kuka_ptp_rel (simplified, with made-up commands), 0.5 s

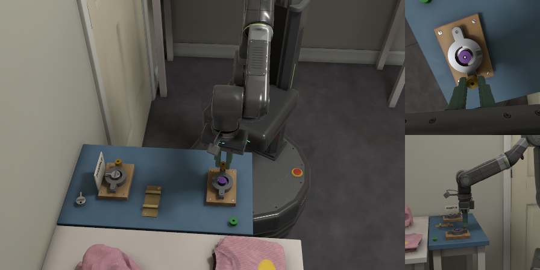R joints -27 23 89 0 68 -169, 481 137 841, 0 0 -100, 28 -96 0, 17. Torso joints 253. Base. Camera 1190 514 1792, -58 -37 -72, -53 85 0

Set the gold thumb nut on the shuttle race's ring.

PTP_REL {A1 -0.04, A2 0.56, A3 0.91, A4 0.00, A5 -1.47, A6 0.05}
GRIP(11.6)
